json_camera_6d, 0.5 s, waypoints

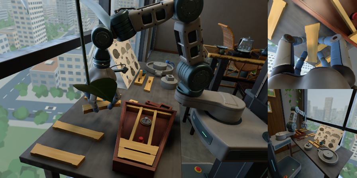R -131 57 664, -11 88 46, -27 42 -87, 58, tips 0 -38 157, 38 0 157, 0 38 157, -38 0 157. Base. Camera 482, 10 -88 -46
{"arm": {"position": [-0.131, 0.057, 0.664], "rotation": [0.957, 0.216, -0.192, -0.269, 0.422, -0.866], "gripper": 0.058, "thumb": [0.000, -0.038, 0.157], "index": [0.038, 0.000, 0.157], "middle": [0.000, 0.038, 0.157], "ring": [-0.038, 0.000, 0.157]}, "base": [0.000, 0.000, 0.000]}

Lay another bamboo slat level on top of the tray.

{"arm": {"position": [-0.052, 0.087, 0.624], "rotation": [0.683, -0.280, 0.675, 0.725, 0.376, -0.577], "gripper": 0.043, "thumb": [0.000, -0.032, 0.155], "index": [0.028, 0.000, 0.154], "middle": [0.000, 0.027, 0.154], "ring": [-0.026, 0.000, 0.154]}, "base": [0.000, 0.000, 0.001]}
